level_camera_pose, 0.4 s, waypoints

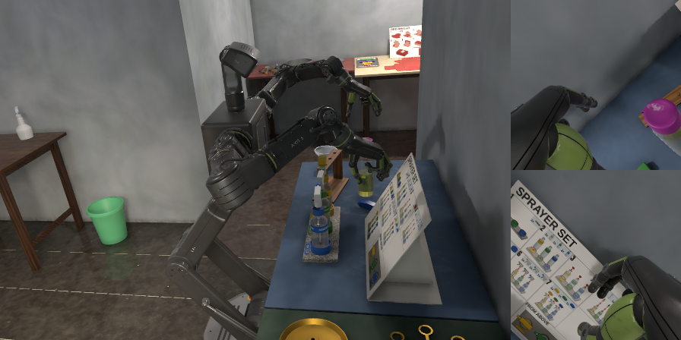R 254 526 1039, 10 99 1, 99 -10 2, 40, tips 15 19 124, 24 73 125, 6 74 125, -10 40 66, -21 39 60. L 365 530 1607, 9 100 -2, -92 9 39, 96, tips 15 12 123, 23 -103 125, 7 -106 125, -10 -40 66, -22 -39 60. Base. Camera 1642, -5 41 91, 99 11 0
R563631510510599501599490502040t500500500i500500500m500500500r500500500l500500500 L591633652509600498408509539096t500500500i500500500m500500500r500500500l500500500 B500500500

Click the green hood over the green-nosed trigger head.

R563631510510599500599490502040i500502500 L594650655508599507405505530062t500478501i500520500m500521500l500500499 B501499500
